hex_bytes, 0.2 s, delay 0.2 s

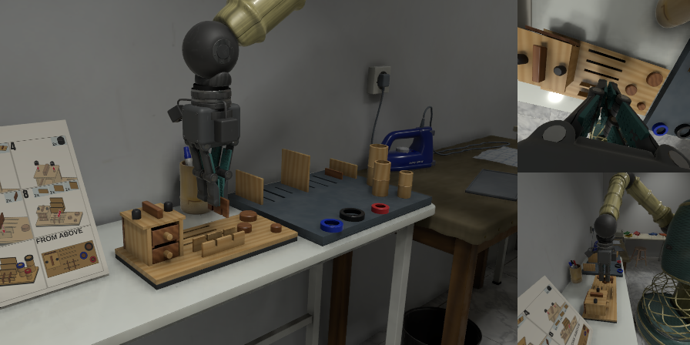R -72 273 811, 1 100 1, 76 -1 65, 3. Camera 377, 1 28 96, 100 -2 0

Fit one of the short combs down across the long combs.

7FC7E7852800800800FFF
